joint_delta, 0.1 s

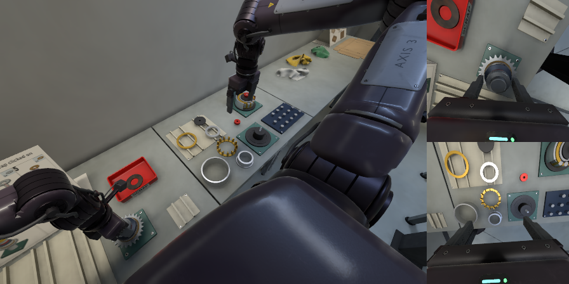R joints -12 125 2 103 -69 30 113, 416 -463 282, 0 0 -100, 0 -100 0, 110. L joints 95 34 -110 118 -72 -4 101, 375 107 115, 0 0 -100, -95 -32 0, 62. Torso joints 830. Base. Camera 112 -52 674, 46 -41 -79, -66 -75 0

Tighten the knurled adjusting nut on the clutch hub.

R502501500500498502499500 L521495482505513512622460 T498 B500500500
